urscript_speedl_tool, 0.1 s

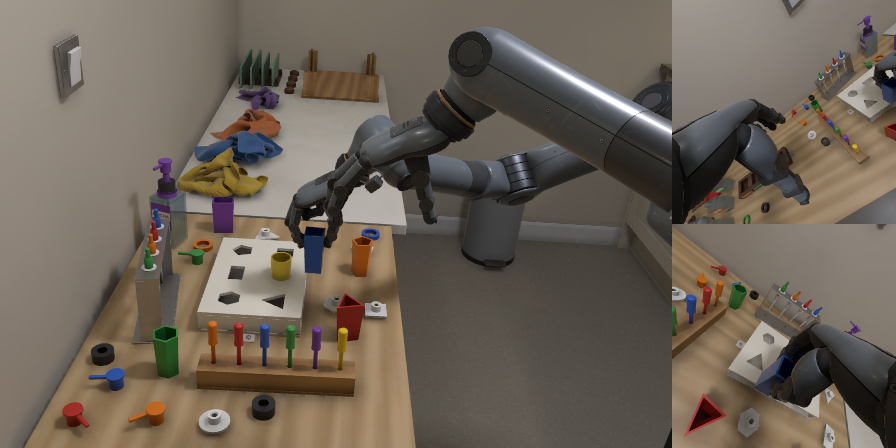R -6 591 1050, 0 100 0, -100 0 8, 29, tips 17 22 124, 25 68 125, 6 68 125, -13 42 57. L 82 370 743, -1 100 0, 100 1 -8, 96, tips 17 13 122, 29 -106 123, 6 -107 125, -18 -107 121. Base. Camera 764, 3 47 88, 100 -6 0

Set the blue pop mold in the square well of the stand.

speedl(in_tool([-0.221, 0.111, -0.003, 0.02, 0.00, -0.13]), a=5) # right
rq_move(217) # right
set_thumb([0.000, 0.000, 0.000]) # right
set_index([0.000, 0.000, 0.000]) # right
set_middle([0.000, 0.000, 0.000]) # right
set_ring([0.000, 0.000, 0.000]) # right
speedl(in_tool([0.000, 0.000, 0.000, 0.00, 0.00, 0.00]), a=5) # left
rq_move(0) # left
set_thumb([0.000, 0.000, 0.000]) # left
set_index([0.000, 0.000, 0.000]) # left
set_middle([0.000, 0.000, 0.000]) # left
set_ring([0.000, 0.000, 0.000]) # left
set_base([0.000, 0.000, 0.00])
